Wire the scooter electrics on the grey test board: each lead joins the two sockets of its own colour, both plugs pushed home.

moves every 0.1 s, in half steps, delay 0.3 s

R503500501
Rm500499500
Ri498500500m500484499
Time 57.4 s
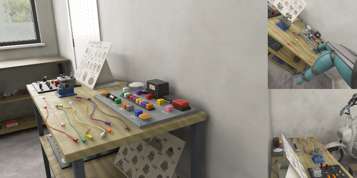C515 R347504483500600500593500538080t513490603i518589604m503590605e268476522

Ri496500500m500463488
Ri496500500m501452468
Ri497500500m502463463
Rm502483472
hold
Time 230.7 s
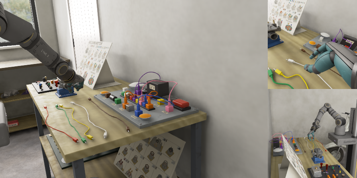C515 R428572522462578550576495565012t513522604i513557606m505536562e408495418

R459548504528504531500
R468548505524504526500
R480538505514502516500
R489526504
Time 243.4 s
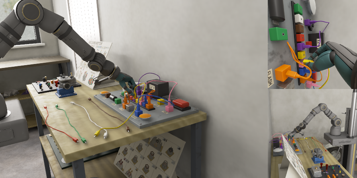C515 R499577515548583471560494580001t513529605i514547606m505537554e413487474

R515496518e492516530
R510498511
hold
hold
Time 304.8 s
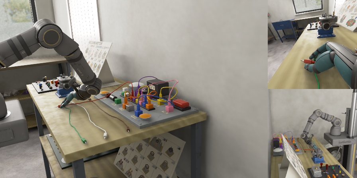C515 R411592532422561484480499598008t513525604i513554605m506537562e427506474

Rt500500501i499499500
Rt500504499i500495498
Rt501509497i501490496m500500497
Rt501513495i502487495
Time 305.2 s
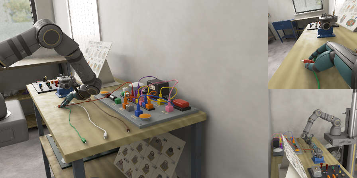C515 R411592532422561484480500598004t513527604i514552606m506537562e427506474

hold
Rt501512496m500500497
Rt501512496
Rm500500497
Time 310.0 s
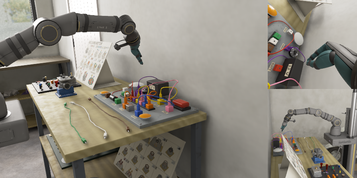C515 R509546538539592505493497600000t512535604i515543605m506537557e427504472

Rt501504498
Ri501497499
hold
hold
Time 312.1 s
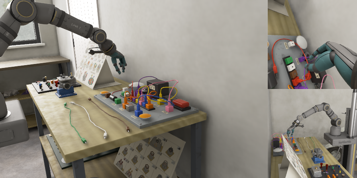C515 R482559547515599496564493576008t512525605i513554605m506537562e401485484

R475548509508542512500
R483550506506540513500
R488550502506534511500
R494542500505522507500
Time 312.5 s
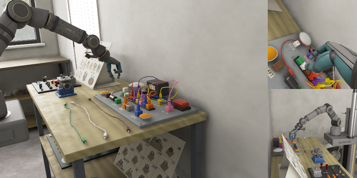C515 R475567549506600498583496556008t512525605i513554605m506537562e393489492

R497528499
R499514498
hold
hold
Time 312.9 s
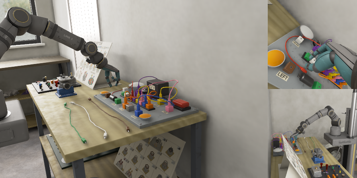C515 R473576550500600500592500539007t512526605i513554605m506537562e391494498

hold
R503508497
R504518492
R503534490
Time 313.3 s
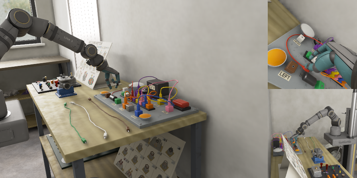C515 R473577550500600500592500539007t512526605i513554605m506537562e391494498

R503544490
R504544492
R502536495
R501524497
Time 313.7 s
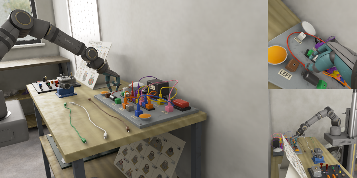C515 R473583548500600500592500539007t512526605i513554605m506537562e393496499

R499514498
hold
hold
R502498499
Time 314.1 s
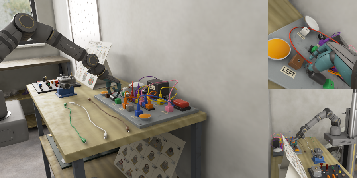C515 R473588548500600500592500539007t512526605i513554605m506537562e394499500

Rt500505500i500496500
hold
Rt500505500i500496500
Rt500505500i500495500
Rt500505500i500495500
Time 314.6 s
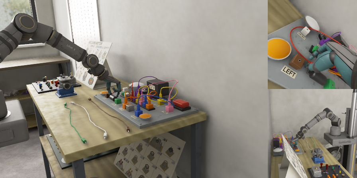C515 R473588548500600500592500539003t512529605i513552606m506537562e395499500

Rt500505500i500495500
Ri500495500
Rt500507498i501492498
Rt501513495i502486495m500500497
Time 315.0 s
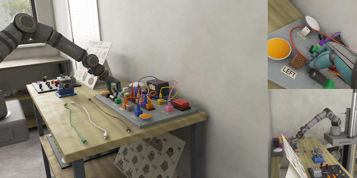C515 R473588548500600500592500539000t513533605i513548606m506537562e394499500

Rt502517494i503482493
hold
Rm500500497
hold
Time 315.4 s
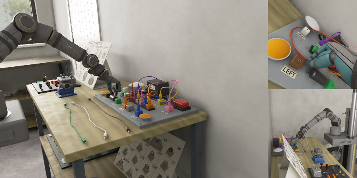C515 R473588548500600500592500539000t513534605i514546606m506537560e394499500

Rm500500497
hold
Rm500500497
hold
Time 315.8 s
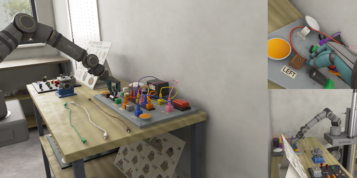C515 R473588548500600500592500539000t515534605i518546607m506537556e394499500

hold
R501496497m500501498
R502490499
R502474499500502500500
R501456502500508500500
R494434502500520500500
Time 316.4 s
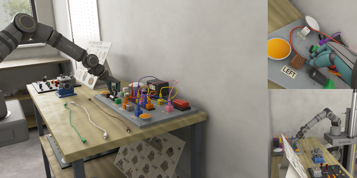C515 R473588548500600500592500539000t515534605i518546607m506537553e394498500

R485418505498532501500
R471412508500540500500
R463414511500542500500
R461422509500538500500e439506513
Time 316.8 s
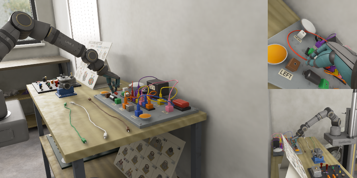C515 R473579548500600500595500531000t515534605i518546607m506538553e388496500

R463432509498534501500e453508510
R470450506500524500500
R482468502500516500500
R492486501
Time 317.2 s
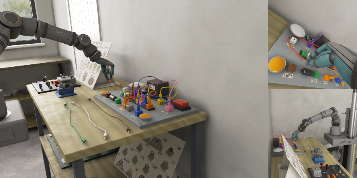C515 R466563550500600500600500506000t515534605i518546607m506538553e377497503

hold
hold
hold
hold
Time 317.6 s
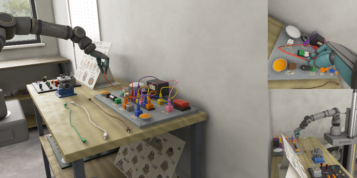C515 R462558551500600501600500496000t515534605i518546607m506538553e374497503

hold
hold
R503500497
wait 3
R496502495500504500500
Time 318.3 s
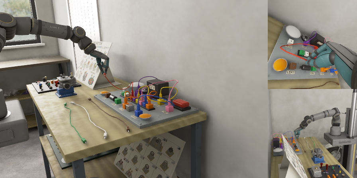C515 R462558551500600500600500496000t515534605i518546607m506538553e374497503

R490504489500508500500
R476508481500518500500
R464512475500526500500
R452518466500536500500
R446522460500540500500
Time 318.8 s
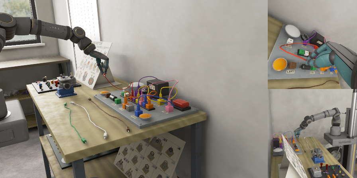C515 R461559550500600500600500493000t515534605i518546607m506538553e372497503

R442524456498544501500
R441524457498544501500
R441524457498544501500
R441524457500544500500
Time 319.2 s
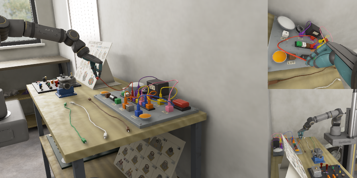C515 R452562544500600501595500470000t515534605i518546607m506538553e363499503

R442524456500546500500
R443526458500546500500
R443528458498544501500e466522501
R443530458499544503500
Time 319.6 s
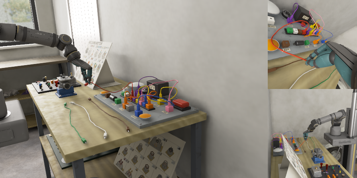C515 R440567536501600500583500444000t515534605i518546607m506538553e355501503

R444532460499544503500
R444534460501544502500
R446540461500544500500
R450544465500544500500
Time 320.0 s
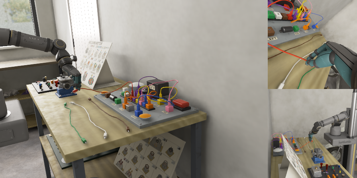C515 R429573528500600500563500422000t515534605i518546607m506538553e349504502

R460554470498544501500
R471558476499540503500
R482554485501528502500
R491542493501514502500
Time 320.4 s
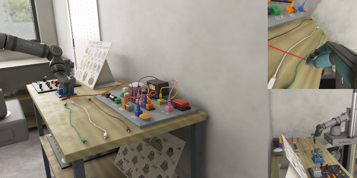C515 R419580521501600500538500408000t515534605i518546607m506538553e346508502

R499528498500506500500
R502516499
hold
hold
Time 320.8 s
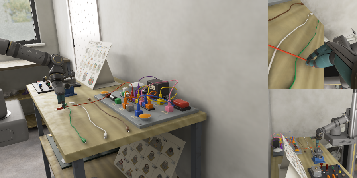C515 R416590518500600500522500403000t515534605i518546607m506538553e347512505

hold
Rt499514494i498485493m500500501
Rt498504497i497493496m500499504
Rt499492499i498506499m500498507
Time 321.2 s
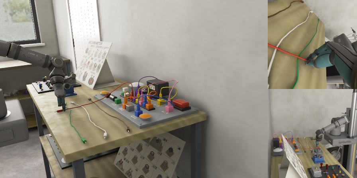C515 R416591519500600500522499402000t515534605i518546607m506538553e347512505

Rt501488500i500510500m500499505
Rt501488500i499512500
Rt500492500i499508500m500500502
Rt500497500i499503500
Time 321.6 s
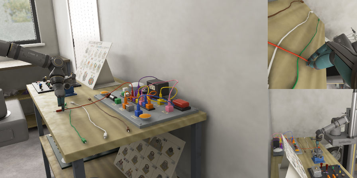C515 R416591519500600500522499402000t512531604i514548605m506536558e347512505

hold
Ri500499500m499500502
hold
hold
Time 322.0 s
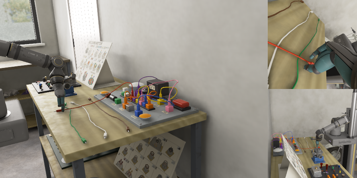C515 R416591519500600500522499402012t513522604i513558606m506536560e347512505

hold
R502496499
R502492499
R502484499499496504500
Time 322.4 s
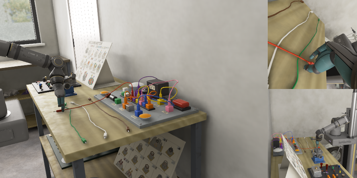C515 R416591519500600500522499402012t513522605i513557605m505536562e347512505

R504476499498492511500
R506472498496488520500
R506476500496484531500
R506482500496480537500e541484507
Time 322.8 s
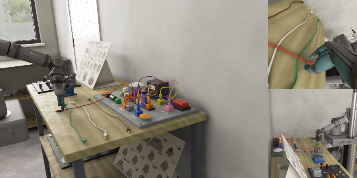C515 R416589519499600499523500403012t513522605i513557605m505536562e348510504

R509488501497478539500
R507490502499478539500
R506490500501478538500
R506488500503478539500
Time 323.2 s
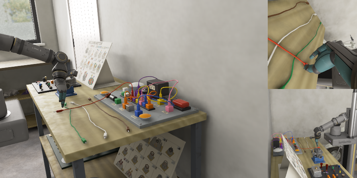C515 R416585519479598495533502406012t513522605i513557605m505536562e355507506

R508488499505480539500
R508490499505480539500
R508490499507478538500
R506490500507478540500
